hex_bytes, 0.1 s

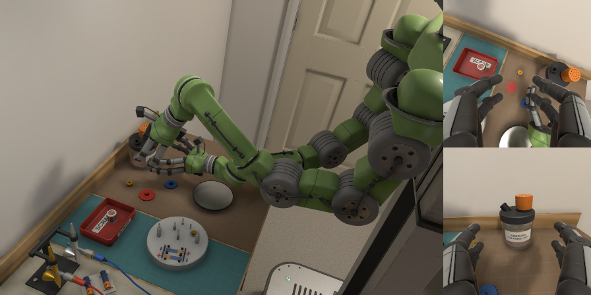R -93 753 934, -92 13 37, 37 0 93, 125, tips 18 -70 147, 18 70 146, -18 71 146, -18 -70 146. L -129 642 800, -47 87 18, 6 -17 98, 50, tips 18 33 146, 18 -33 147, -18 -33 147, -18 33 147. Base. Camera 828, 7 60 80, 99 -12 0

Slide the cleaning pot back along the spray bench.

8198007B58008008000308008008008008008008008008008008008008008008008008008009B4800800800800800800800800800800800800800800800
